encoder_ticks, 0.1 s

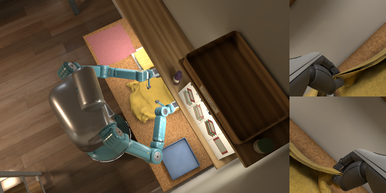R joints 38 45 -47 109 2 -64 64, 575 -261 46, 33 -5 -94, 93 -13 34, 0, tips 15 46 121, 25 54 125, 4 55 124. L joints 44 2 -49 84 -11 -63 46, 611 -12 47, 34 -5 -94, -93 13 -34, 0, tips 16 -45 122, 19 -59 125, 4 -54 123. Torso joints 279. Base. Camera 108 -497 1698, 17 25 -95, 81 -59 -1
2478,2560,1511,3290,2071,1316,2777,0,15,46,121,25,54,125,4,55,124,2549,2072,1495,3003,1923,1329,2577,0,16,-45,122,19,-59,125,4,-54,123,279,0,0,2048

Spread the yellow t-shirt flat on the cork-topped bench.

2516,2538,1510,3218,2123,1340,2739,1,18,65,112,20,37,117,5,48,121,2590,2043,1505,2911,1957,1353,2559,0,19,-64,112,20,-39,117,4,-50,121,279,0,0,2048
